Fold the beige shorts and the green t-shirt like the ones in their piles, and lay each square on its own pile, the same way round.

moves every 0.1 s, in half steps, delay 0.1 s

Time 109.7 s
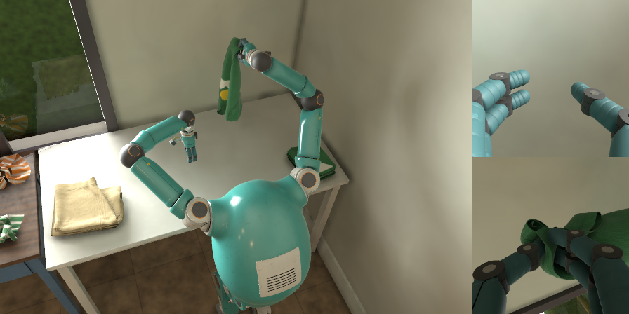C549 R519740602469537587508593464000t500491646i512505647m488505647e594767558 L466853556500600500461500592041t500530646i512471647m488471647e420790497

R506520485487506508500
R508522485487508508500
R509526481486508510500
R509526479484510510500
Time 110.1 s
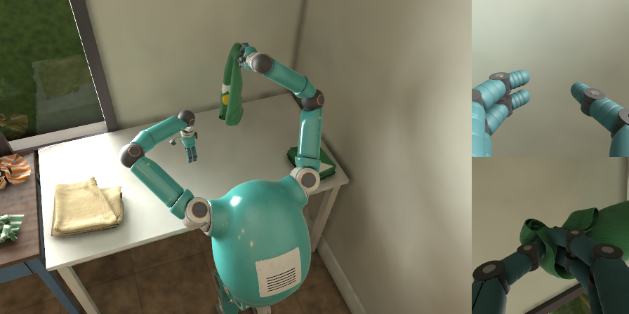C549 R521745599471543585500589455000t500491646i512505647m488505647e595768559 L466853556500600500461500592041t500530646i512471647m488471647e420790497

R510528477482510511500
R510530473480510513500
R513534472477512515500
R513534470477514515500
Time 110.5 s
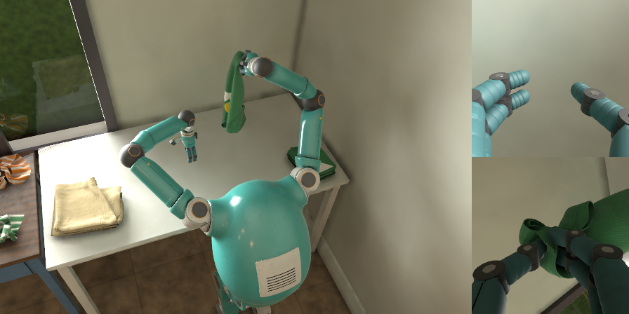C549 R523751594472552581489582444000t500491646i512505647m488505647e596769559 L466853556500600500461500592041t500530646i512471647m488471647e420790497

R513534470475514514500
R513534468475514514500e515498496
R514534464475516516500e520492489
R512532461475520516500e516492490
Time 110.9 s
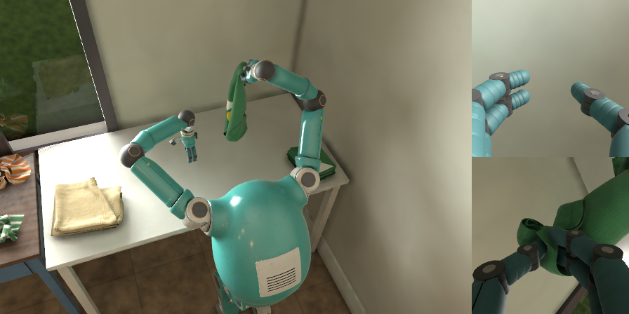C549 R526759587474562574475569433000t500491646i512505647m488505647e597769560 L466853556500600500461500592041t500530646i512471647m488471647e420790497

R513530459475522516500e512492490
R513526457477524515500e512486486
R515524456479526515500e508488487
R513520454479526515500e506488487
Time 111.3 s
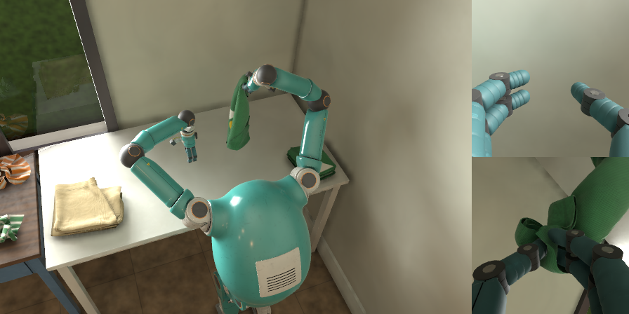C549 R529766578478572566456553427000t500491646i512505647m488505647e601767557 L466853556500600500461500592041t500530646i512471647m488471647e419790497

R513520456478526513500e506490487
R513518457480526513500e508488485
R510520461482524513500e510490487
R510520465482522511500e509494491
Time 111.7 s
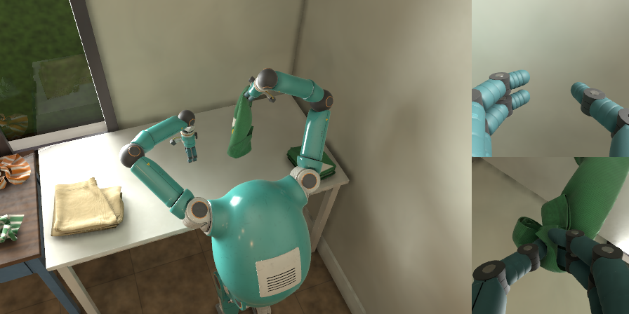C549 R532771568482579559437537431000t500491646i512505646m488505647e602765554 L466853556500600500461500592041t500530646i512471647m488471647e420790497

R509520469482520511500
R508520473484518510500
R505520479486518510500
R505520481486516510500
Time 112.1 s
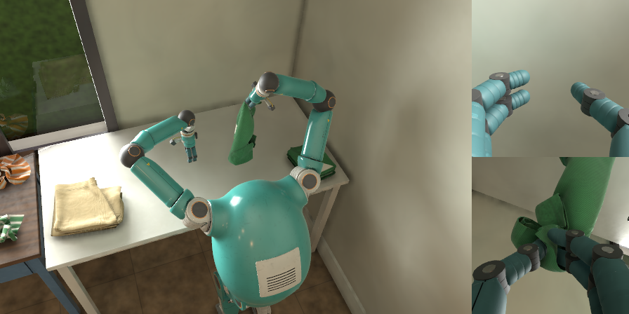C549 R534775561484584551425523438000t500492646i512505646m488505647e604764553 L466853556500600500461500592041t500530646i512471647m488471647e420790497

R504520486487514508500
R504520488489514506500
R501522492491512505500
R501522494491510503500
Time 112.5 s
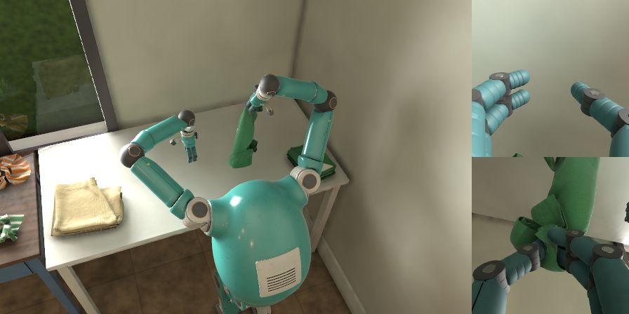C549 R535780558484588545417513446000t500492646i512505646m488505647e606765554 L466853556500600500461500592041t500530646i512471647m488471647e420790497

R501524496491508503500
R501526496492508501500
R501526496492508501500
R500522498494506501500
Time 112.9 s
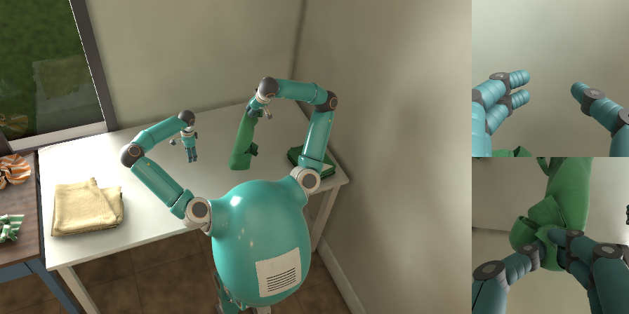C549 R536785556485590541413508451000t500492646i512505646m488505647e607767555 L466853556500600500461500592041t500530646i512471647m488471647e420790497

R500512500496504501500
hold
hold
R500500498
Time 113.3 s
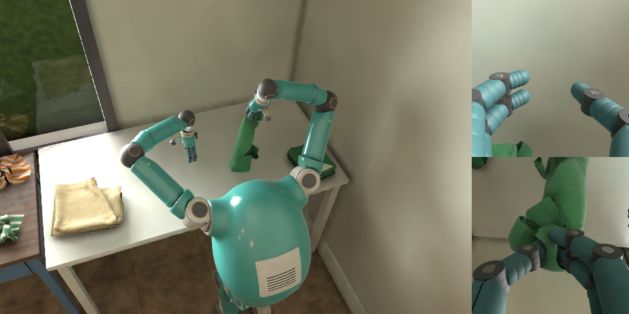C549 R536788556486591538412506453000t500492646i512505646m488505647e607768556 L466853556500600500461500592041t500530646i512471647m488471647e420790497

hold
R500500500
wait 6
R495506505500498500500 L499500496
R489512508500496502500 L495500493
